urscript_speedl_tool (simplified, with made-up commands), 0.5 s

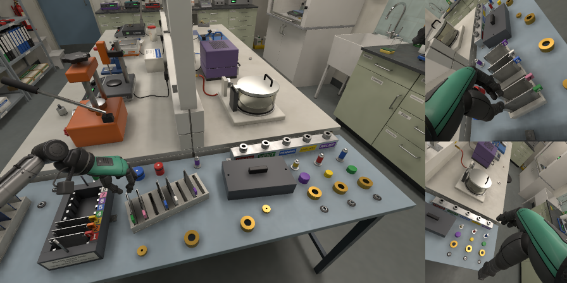R 398 102 358, 0 100 0, -4 0 100, 96, tips 15 -12 123, 21 106 124, 4 106 125, -13 107 122, -28 104 102. L -270 513 367, 0 100 1, -88 0 -48, 9, tips 15 -35 124, 23 -58 126, 6 -59 125, -10 -40 66, -22 -39 60. Base. Head -2 41. Camera 649, 0 66 75, 100 0 0

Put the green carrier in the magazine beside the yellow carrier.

right: speedl(in_tool([0.000, 0.000, 0.000, 0.00, 0.00, 0.00]), a=5)
right: rq_move(0)
right: set_thumb([0.000, 0.000, 0.000])
right: set_index([0.000, 0.000, 0.000])
right: set_middle([0.000, 0.000, 0.000])
right: set_ring([0.000, 0.000, 0.000])
right: set_little([0.000, 0.000, 0.000])
left: speedl(in_tool([0.000, 0.000, 0.027, 0.00, 0.00, 0.00]), a=5)
left: rq_move(232)
left: set_thumb([0.000, 0.000, 0.000])
left: set_index([0.000, 0.000, 0.000])
left: set_middle([0.000, 0.000, 0.000])
left: set_ring([0.000, 0.000, 0.000])
left: set_little([0.000, 0.000, 0.000])
set_base([0.000, 0.000, 0.000])
set_head([0.00, 0.00])
